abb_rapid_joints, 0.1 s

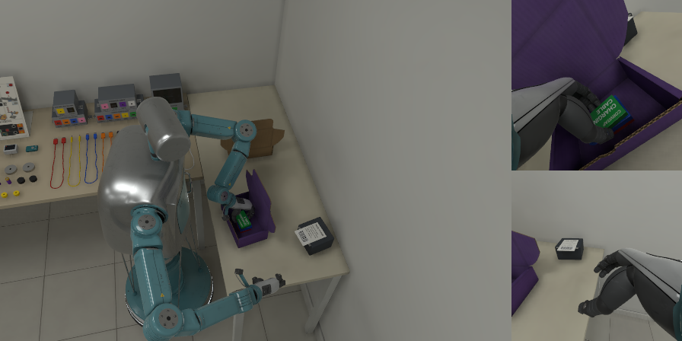R joints 87 76 -107 109 108 -15 17, 472 -255 928, -5 63 -78, 99 11 3, 68, tips 15 6 124, 21 88 125, 4 88 125. L joints 87 13 -118 121 40 -98 143, 374 57 848, 2 -5 -100, -91 -41 0, 47, tips 15 -11 124, 21 -74 125, 4 -72 125. Torso joints 314. Base. Camera 359 -924 2387, 3 63 -78, 100 2 6
T_ROB_R: MoveAbsJ [86.6,76.0,-106.9,109.1,108.4,-14.8,16.8], vmax, fine, tool0;
T_ROB_R: g_MoveTo 67.6;
T_ROB_R: Set_thumb [14.7,5.8,124.3];
T_ROB_R: Set_index [21.4,88.4,125.3];
T_ROB_R: Set_middle [3.9,88.2,125.2];
T_ROB_L: MoveAbsJ [86.5,12.7,-117.5,120.9,39.7,-98.3,143.0], vmax, fine, tool0;
T_ROB_L: g_MoveTo 46.5;
T_ROB_L: Set_thumb [15.2,-11.4,124.3];
T_ROB_L: Set_index [20.8,-73.8,125.5];
T_ROB_L: Set_middle [4.2,-72.1,124.8];
Set_torso [314.0];
Set_base [0.0,0.0,0.0];

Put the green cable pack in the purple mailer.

T_ROB_R: MoveAbsJ [75.0,70.8,-97.1,105.7,125.3,-8.4,9.9], vmax, fine, tool0;
T_ROB_R: g_MoveTo 75.0;
T_ROB_R: Set_thumb [14.8,1.5,124.1];
T_ROB_R: Set_index [21.3,91.4,125.1];
T_ROB_R: Set_middle [3.9,91.6,125.2];
T_ROB_L: MoveAbsJ [86.6,12.8,-117.5,121.0,39.8,-98.2,142.9], vmax, fine, tool0;
T_ROB_L: g_MoveTo 60.3;
T_ROB_L: Set_thumb [15.2,-3.9,124.3];
T_ROB_L: Set_index [20.8,-83.8,125.5];
T_ROB_L: Set_middle [4.1,-85.6,125.8];
